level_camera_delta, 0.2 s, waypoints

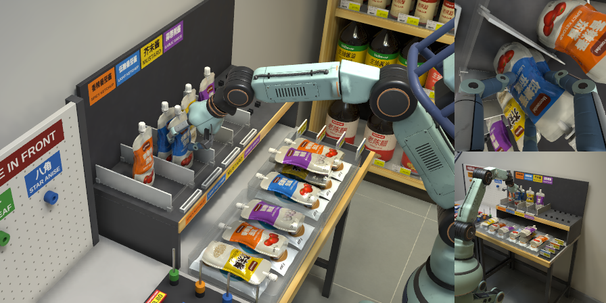R -76 936 1315, -56 79 26, -72 -62 33, 50, tips 0 -33 146, 29 16 147, -28 16 147. Base. Camera 1214, 3 60 80, 100 -4 0

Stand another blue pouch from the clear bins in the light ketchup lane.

R500507500500500500497t500500500i496500499m502501499 B500500500
